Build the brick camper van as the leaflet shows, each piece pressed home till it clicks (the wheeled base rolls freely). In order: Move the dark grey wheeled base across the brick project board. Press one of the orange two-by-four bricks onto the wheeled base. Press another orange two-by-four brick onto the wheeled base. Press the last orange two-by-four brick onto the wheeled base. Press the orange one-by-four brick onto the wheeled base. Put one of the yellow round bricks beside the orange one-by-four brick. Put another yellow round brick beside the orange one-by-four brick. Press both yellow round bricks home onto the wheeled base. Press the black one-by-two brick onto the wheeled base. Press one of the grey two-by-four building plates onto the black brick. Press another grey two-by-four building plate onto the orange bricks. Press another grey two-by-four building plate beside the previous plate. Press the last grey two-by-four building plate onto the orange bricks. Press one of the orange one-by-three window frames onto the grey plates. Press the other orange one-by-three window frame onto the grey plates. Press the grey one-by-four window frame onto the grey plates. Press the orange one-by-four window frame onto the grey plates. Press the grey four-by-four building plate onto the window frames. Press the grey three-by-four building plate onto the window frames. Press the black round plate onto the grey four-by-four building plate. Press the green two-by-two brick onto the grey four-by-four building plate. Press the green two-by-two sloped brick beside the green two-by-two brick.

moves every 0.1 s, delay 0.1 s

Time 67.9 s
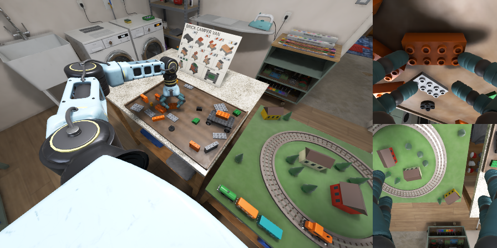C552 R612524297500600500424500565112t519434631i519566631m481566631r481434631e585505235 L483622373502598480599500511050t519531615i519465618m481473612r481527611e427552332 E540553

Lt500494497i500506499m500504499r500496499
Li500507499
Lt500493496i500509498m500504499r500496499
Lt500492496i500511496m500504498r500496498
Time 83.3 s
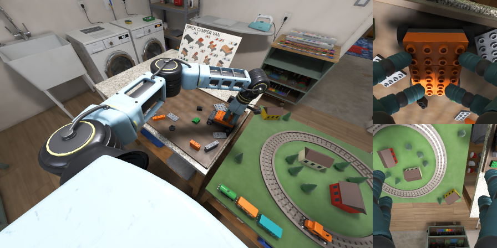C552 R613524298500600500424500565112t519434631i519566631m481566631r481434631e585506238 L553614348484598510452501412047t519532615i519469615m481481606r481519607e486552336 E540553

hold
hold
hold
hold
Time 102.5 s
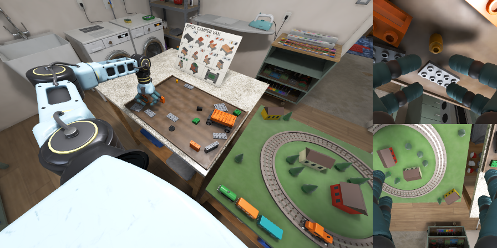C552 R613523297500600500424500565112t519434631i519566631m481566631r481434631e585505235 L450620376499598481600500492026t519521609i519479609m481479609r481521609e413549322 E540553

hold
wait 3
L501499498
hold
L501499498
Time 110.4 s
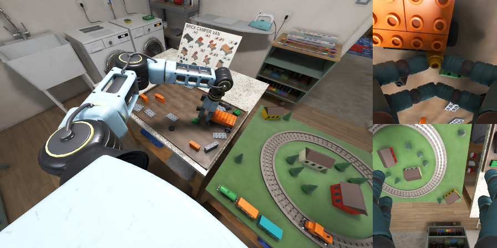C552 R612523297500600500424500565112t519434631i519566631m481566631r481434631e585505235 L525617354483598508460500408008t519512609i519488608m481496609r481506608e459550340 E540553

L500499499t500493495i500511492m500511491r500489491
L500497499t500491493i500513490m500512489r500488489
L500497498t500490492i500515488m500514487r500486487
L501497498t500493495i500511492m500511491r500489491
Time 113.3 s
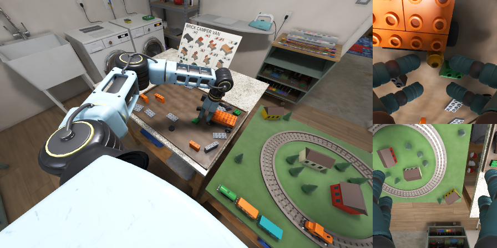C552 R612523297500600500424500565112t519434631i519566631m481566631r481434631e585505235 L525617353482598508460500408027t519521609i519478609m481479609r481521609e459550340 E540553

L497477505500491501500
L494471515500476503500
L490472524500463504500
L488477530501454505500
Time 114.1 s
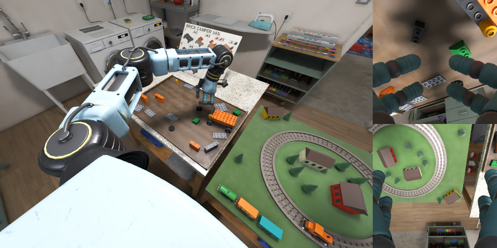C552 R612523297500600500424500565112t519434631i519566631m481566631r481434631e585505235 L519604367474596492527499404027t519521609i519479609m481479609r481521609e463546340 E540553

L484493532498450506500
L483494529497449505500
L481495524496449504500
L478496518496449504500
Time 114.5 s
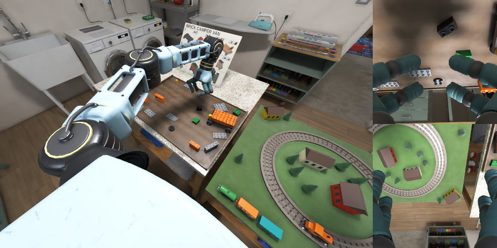C552 R612523297500600500424500565112t519434631i519566631m481566631r481434631e584505235 L515602377478594474575499434027t519521609i519479609m481479609r481521609e469547339 E540553

L476497512495450503500
L476497508495450502500
L477498508495450501500
L479498509494449500500
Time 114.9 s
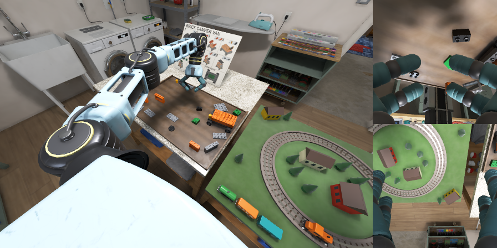C552 R612523297500600500424500565112t519434631i519566631m481566631r481434631e584505235 L508601381494592461599499485027t519521609i519479609m481479609r481521609e468548339 E540553

L481499512494449500500
L484499516494449499500
L486499520495449498500
L488500524495449497500
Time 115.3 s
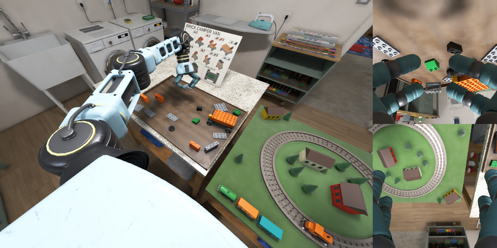C552 R612523297500600500424500565112t519434631i519566631m481566631r481434631e585505235 L503601386519589458591500540027t519521609i519479609m481479609r481521609e459550340 E540553

L488501528496449496500
L489501533496449495500e479503497
L489502537497450495500e481501496
L489502540498450494500
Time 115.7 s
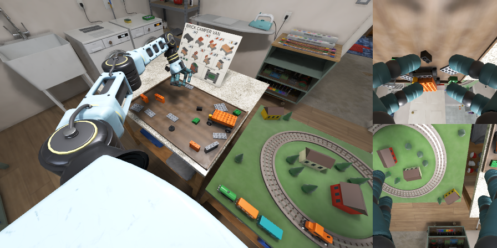C552 R612523297500600500424500565112t519434631i519566631m481566631r481434631e585505235 L500602396543586472555500583026t519521609i519479609m481479609r481521609e451552339 E540553

L489503543499450494500
L489504546499450494500
L489504548500451494500
L488506549501451494500
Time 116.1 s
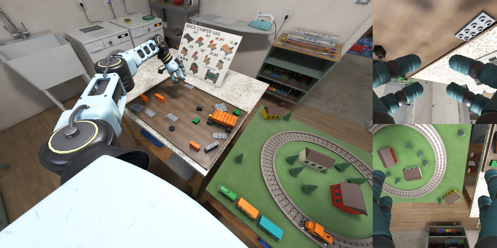C552 R612523297500600500424500565112t519434631i519566631m481566631r481434631e585505235 L496603411557582498503501600026t519521609i519479609m481479609r481521609e445552338 E540553

L488506549503451495500
L488508549504451495500
L488510545504451495500
L488512541505450495500
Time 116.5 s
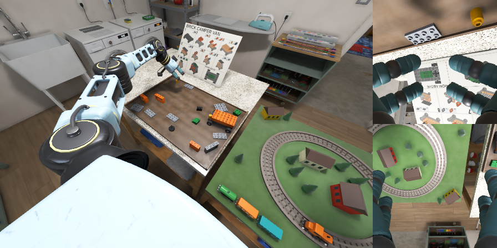C552 R612523297500600500424500565112t519434631i519566631m481566631r481434631e585505235 L492606428554579530451501587026t519521609i519479609m481479609r481521609e443554338 E540553

L490515534505452496500
L491519529506455497500
L494521521506464498500
L496520514505475499500
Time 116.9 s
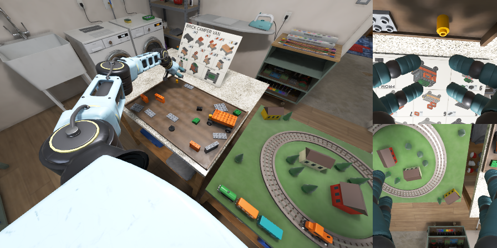C552 R612523297500600500424500565112t519434631i519566631m481566631r481434631e585505235 L488612441534575556414501550026t519521609i519479609m481479609r481521609e444554338 E540553

L499515507503485500500
L500509502
hold
hold
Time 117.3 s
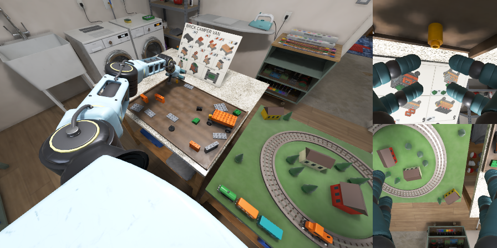C553 R612523297500600500424500565112t519434631i519566631m481566631r481434631e585505235 L487617444524573564406500535026t519521609i519479609m481479609r481521609e449556338 E540553

hold
hold
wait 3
L501497496
hold
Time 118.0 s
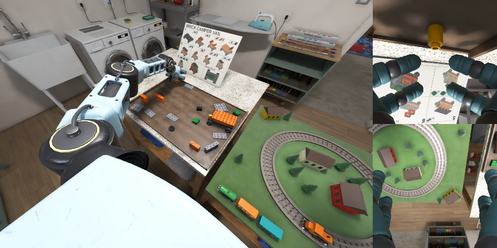C552 R612523297500600500424500565112t519434631i519566631m481566631r481434631e585505235 L487617444523573564406500534026t519521609i519479609m481479609r481521609e449556338 E540553

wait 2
L500499498
hold
L500500498
L500504498
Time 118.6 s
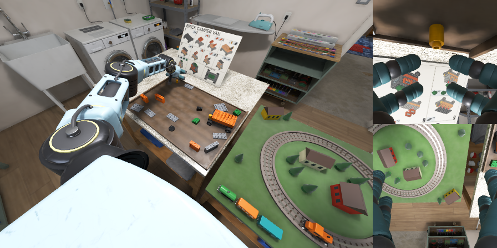C552 R612523297500600500424500565112t519434631i519566631m481566631r481434631e585505235 L487617444523573564406500534026t519521609i519479609m481479609r481521609e449556338 E540553

L499509498
L499513498
L499514498
L499511498
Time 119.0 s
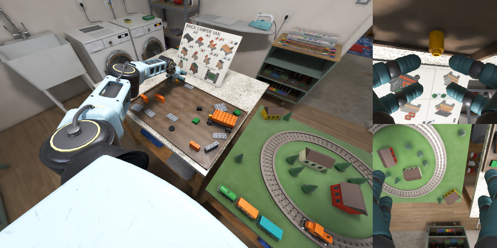C552 R612523297500600500424500565112t519434631i519566631m481566631r481434631e585505235 L487619444523573564406500534026t519521609i519479609m481479609r481521609e450558339 E540553

hold
hold
hold
hold
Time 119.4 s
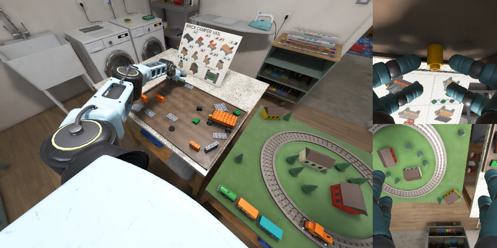C552 R612523297500600500424500565112t519434631i519566631m481566631r481434631e585505235 L487622444523573564406500534026t519521609i519479609m481479609r481521609e452559338 E540553

Lt500495500i500505500m500505500r500495500
hold
Lt500495500i500505500m500505500r500495500
Lt500495500i500505500m500505500r500495500
Lt500495500i500505500m500505500r500495500
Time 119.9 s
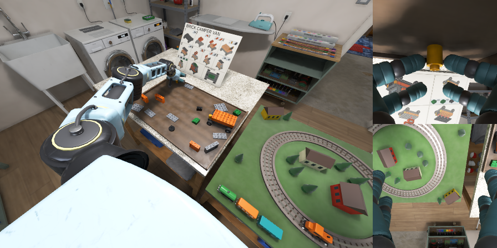C552 R612523297500600500424500565112t519434631i519566631m481566631r481434631e585505235 L487622444523573564406500534017t519516609i519483609m481484609r481516609e452560338 E540553

Lt500495500i500505500m500505500r500495500
Lt500501500i500499500m500505500r500495500
Li500499499m500505500r500495500
Lm500505500r500495500
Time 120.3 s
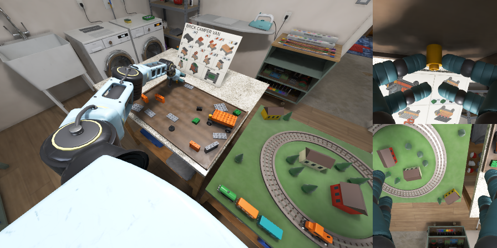C552 R612523297500600500424500565112t519434631i519566631m481566631r481434631e585505235 L487622444523573564406500534013t519514610i519485610m481489609r481511609e452559338 E540553

Lm500505500r500495500
Lm500503500r500497500
Lt500494496i500509495m500507495r500493495
Lt500489492i500517488m500513487r500487487
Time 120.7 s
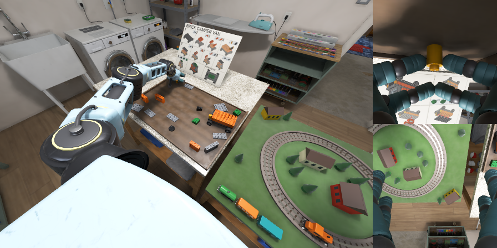C552 R612523297500600500424500565112t519434631i519566631m481566631r481434631e585505235 L487622444523573564406500534015t519515609i519484609m481493609r481507609e452559338 E540553

Lt500486488i500521482m500517481r500483481
Lt500487490i500519484m500516483r500484483
Lm500516485r500484485
Lt500488492
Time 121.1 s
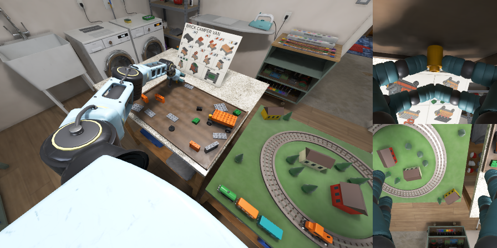C552 R612523297500600500424500565112t519434631i519566631m481566631r481434631e585505235 L487622444523573564406500534009t519512607i519487608m481495606r481505606e452559338 E540553

hold
L501494496500501499500
L503488493500503499500
L510479482500510500500
L520473464501520500500
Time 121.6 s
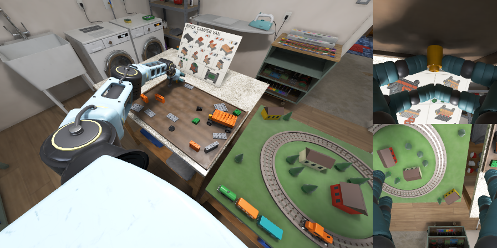C553 R612523297500600500424500565112t519434631i519566631m481566631r481434631e585505235 L487621444524573564406500535009t519512607i519487608m481495607r481505606e450559338 E540553

L529471449501529500500
L535474439500535500500
L538479434500539500500
L540484433500540500500
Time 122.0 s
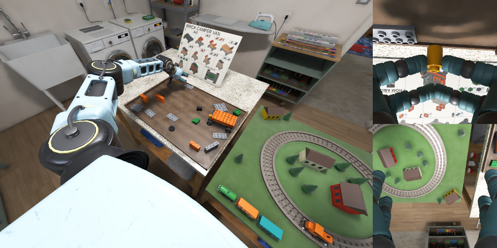C552 R612523297500600500424500565112t519434631i519566631m481566631r481434631e585505235 L495614431539573556418499558009t519512607i519487608m481495607r481505606e436553336 E540553

L541489433500541499500e484497494
L542491433499541499500
L542493433499541499500
L542495433499542500500
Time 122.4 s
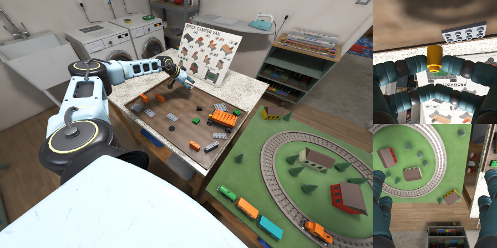C552 R612524297500600500424500565112t519434631i519566631m481566631r481434631e585505235 L508610410559573535450499587009t519512607i519487608m481495607r481505606e429552333 E540553

L542497433500542500500
L542498433500542499500
L542500433499541499500
L543501433499541499500
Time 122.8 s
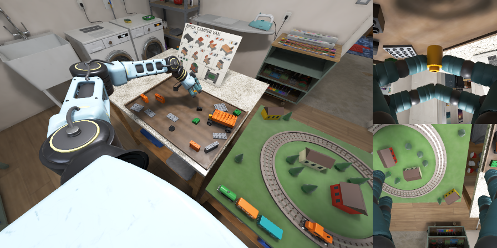C552 R612524297500600500424500565112t519434631i519566631m481566631r481434631e585505235 L522609389568573506493499600009t519512607i519487608m481495607r481505606e430553333 E540553

L541503436499540500500
L539505440500537500500
L532507450500531500500
L524508462500522500500t500488492i500519483
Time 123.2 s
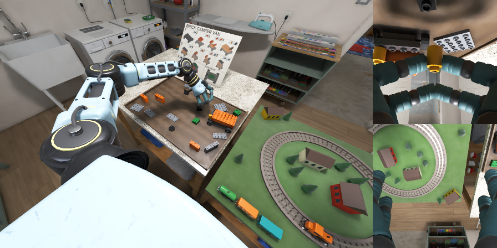C552 R612524297500600500424500565112t519434631i519566631m481566631r481434631e585505235 L535610368564573476536500593009t519512607i519487608m481495607r481505606e439555336 E540553

L514507476500514500500
L507503487
hold
hold
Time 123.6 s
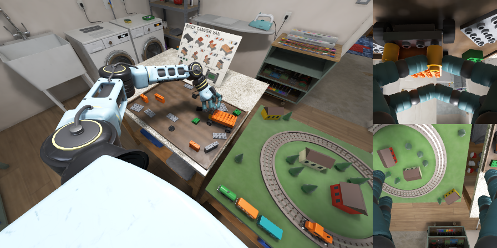C552 R612524297500600500424500565112t519434631i519566631m481566631r481434631e585505235 L541612359557573464554500584009t519512607i519487608m481495607r481505606e445557338 E540553

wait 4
L500500499
L500500500
hold
hold
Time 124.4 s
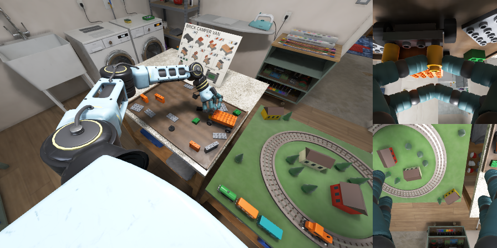C552 R612523297500600500424500565112t519434631i519566631m481566631r481434631e585505235 L541612358557573463554500584009t519512607i519487608m481495607r481505606e446557338 E540553

hold
L501500497499504500500
L502501496499507500500
L502501496499507500500e512498502
L502501496e508498501
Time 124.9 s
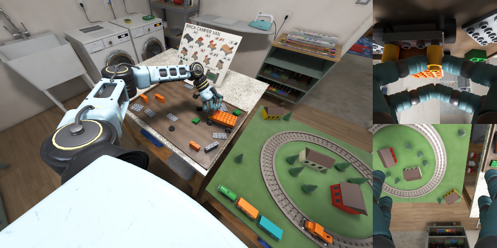C552 R612523297500600500424500565112t519434631i519566631m481566631r481434631e585505235 L541613358556573461557500582009t519512607i519487608m481495607r481505606e447558338 E540553

hold
L500501497
hold
L500502498
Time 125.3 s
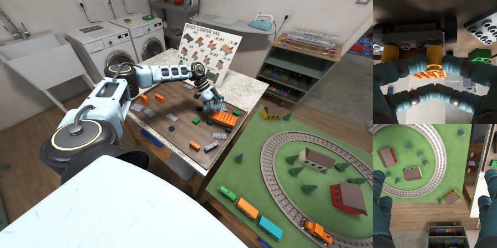C552 R612524297500600500424500565112t519434631i519566631m481566631r481434631e585505235 L541613358555573459560501580009t519512607i519487608m481495607r481505606e449557338 E540553

hold
L500501499
hold
hold
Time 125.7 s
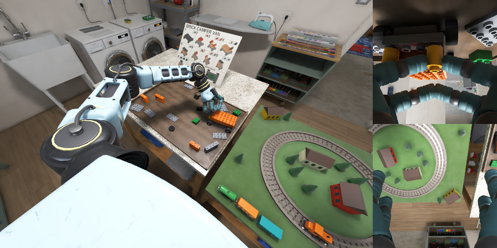C552 R612524297500600500424500565112t519434631i519566631m481566631r481434631e585505235 L542614357555573459560501580009t519512607i519487608m481495607r481505606e449558338 E540553

hold
L500499499
L500497498
L501497498
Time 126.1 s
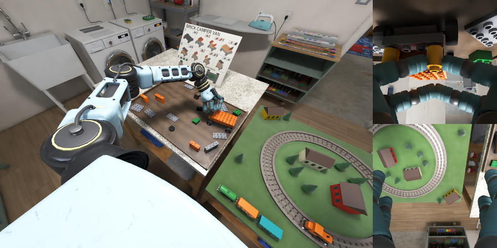C552 R612524297500600500424500565112t519434631i519566631m481566631r481434631e585505235 L541614358554573459560501580009t519512607i519487608m481495607r481505606e449558339 E540553

hold
hold
L501499498t500489493i500519482
L501500499
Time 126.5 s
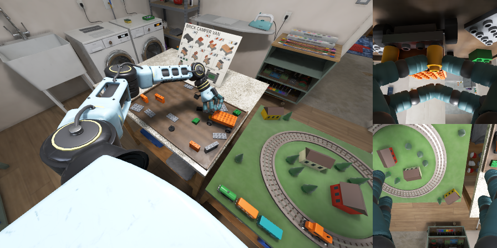C552 R612524297500600500424500565112t519434631i519566631m481566631r481434631e585505235 L542613357555573459560501580009t519512607i519487608m481495607r481505606e449557338 E540553

L500501499
L500502499
hold
hold
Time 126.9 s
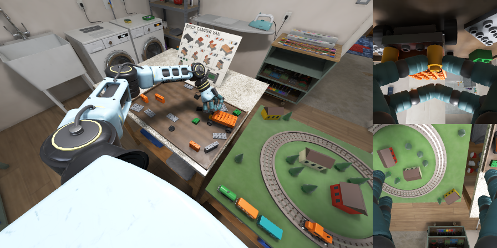C552 R612524297500600500424500565112t519434631i519566631m481566631r481434631e585505235 L542614357555573459560501580009t519512608i519487608m481495607r481505606e449558338 E540553

L500499499
L500497498
hold
L501497498
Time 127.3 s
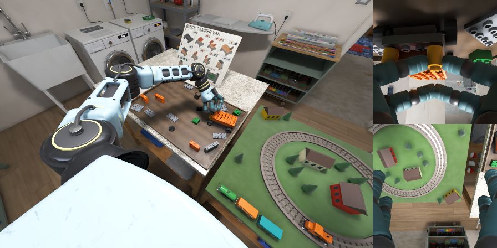C552 R612524297500600500424500565112t519434631i519566631m481566631r481434631e585505235 L542614358554573459560501580009t519512608i519487608m481495607r481505606e449558339 E540553

L501499498
hold
L500501498
hold
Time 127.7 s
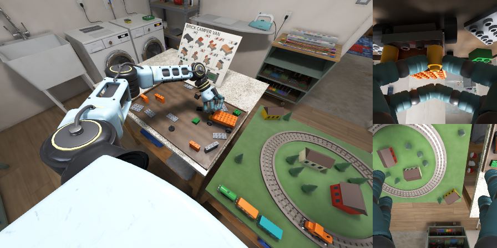C552 R612524297500600500424500565112t519434631i519566631m481566631r481434631e585505235 L542613357555573459560501580009t519512608i519487608m481495607r481505606e449558338 E540553

L500501498
L500501499
hold
hold
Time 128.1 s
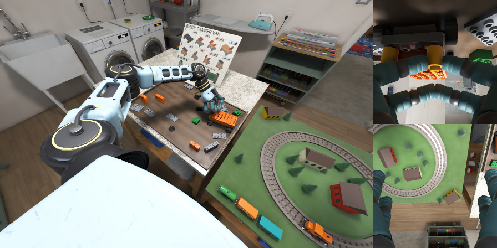C552 R612524297500600500424500565112t519434631i519566631m481566631r481434631e585505235 L542614357555573459560501580009t519512608i519487608m481495607r481505606e449558338 E540553

hold
Lt500491494i500515487m500512489r500488489
Lt500497498i500506496m500504497r500496497
L500500498t500501500i500499500m500499500r500501500
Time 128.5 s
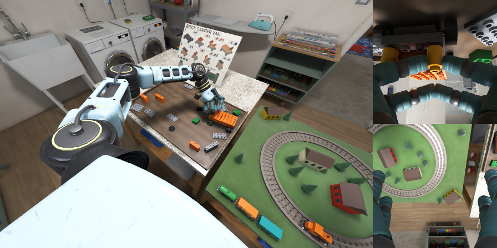C552 R612524297500600500424500565112t519434631i519566631m481566631r481434631e585505235 L542614357554573459560501580009t519512608i519487608m481495607r481505606e449558339 E540553

Lt500503500i500497500m500497500r500503500
Lt500505500i500495500m500495500r500505500
Lt500510500i500491500m500487501r500513501
Li500491500
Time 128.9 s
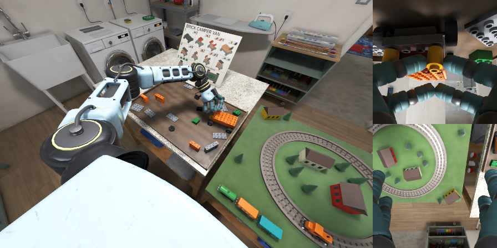C552 R612524297500600500424500565112t519434631i519566631m481566631r481434631e585505235 L542614357554573459560501580015t519516608i519484608m481492607r481508607e449558338 E540553

Lt500503501i500497501m500490502r500510502
Lr500505501
L500498499
hold
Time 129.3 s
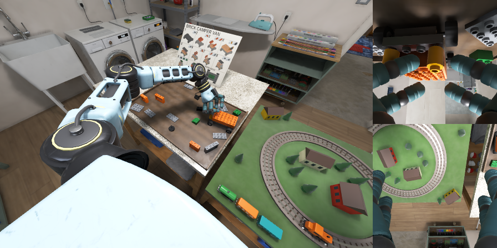C552 R612524297500600500424500565112t519434631i519566631m481566631r481434631e585505235 L542614357555573459560501580027t519522609i519478609m481480609r481520609e449558338 E540553

L500495499m500499500r500501500
L500492499
L500490498
L500489498
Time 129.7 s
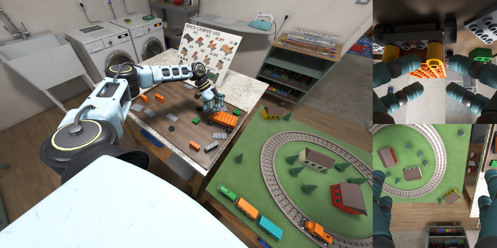C552 R612524297500600500424500565112t519434631i519566631m481566631r481434631e585505235 L542613357555573459560501580026t519521609i519479609m481479609r481521609e449557338 E540553

hold
hold
L500497499
hold
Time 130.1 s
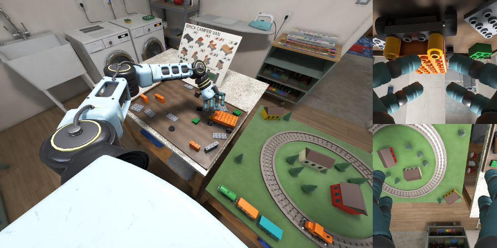C552 R612524297500600500424500565112t519434631i519566631m481566631r481434631e585505235 L542611357554573459560501580026t519521609i519479609m481479609r481521609e449557339 E540553

hold
hold
L499495498503499503500t500502500i500498500m500498500r500502500
L499491496506498507500
L498489493512497517500m500498500
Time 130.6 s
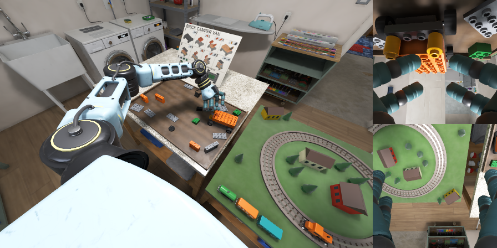C552 R612524297500600500424500565112t519434631i519566631m481566631r481434631e585505235 L542610357554573459560501580027t519522609i519479609m481479609r481521609e449556339 E540553

L496490491517495526500
L496494490522493532500
L496498490523492535500
L496503491523493534500
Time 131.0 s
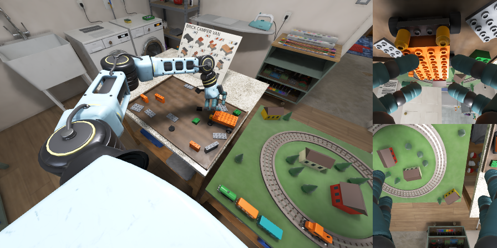C552 R612524297500600500424500565112t519434631i519566631m481566631r481434631e585505235 L541608355537589474556501583030t519523609i519477609m481477609r481523609e451550339 E540553

L496507492520493532500
L497509494516495524500
L498510495511497517500
hold
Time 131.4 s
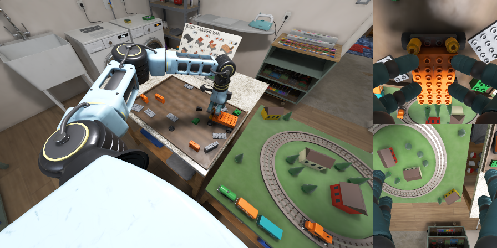C552 R612524297500600500424500565112t519434631i519566631m481566631r481434631e585505235 L539610354504600497549500587030t519523609i519477609m481477609r481523609e462543340 E540553

L499504498
hold
hold
hold
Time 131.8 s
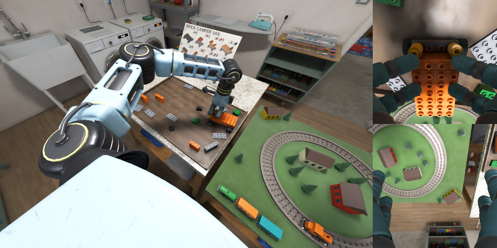C552 R612524297500600500424500565112t519434631i519566631m481566631r481434631e585505235 L538612353497600502548500588030t519523609i519477609m481477609r481523609e466543339 E540553

L501503498501499502500
L502507498501499503500
L502509499501499503500
L501510499
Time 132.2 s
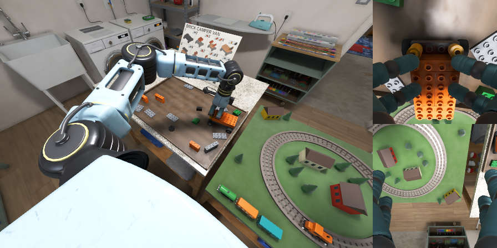C552 R612524297500600500424500565112t519434631i519566631m481566631r481434631e585505235 L539613353494600503547500588030t519523609i519477609m481477609r481523609e467543339 E540553

L500512500499499497500
L500515500497500493500
L500516501496500492500
L499514501496500493500t500502502i500498502
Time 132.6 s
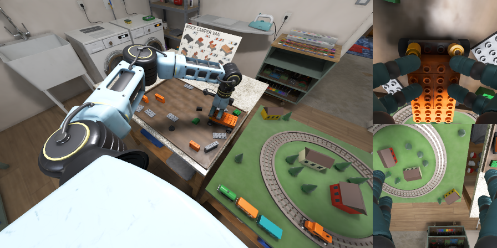C552 R612524297500600500424500565112t519434631i519566631m481566631r481434631e585505236 L540615354498600502547499588027t519521607i519479608m481478608r481522607e467545340 E540553

L499509500i500497502m500498501r500502502e495502500
L498504499498500500500t500504503i500497503
L498500499t500505503i500496503r500503502
L498497498499500502500i500496504m500497502r500503503
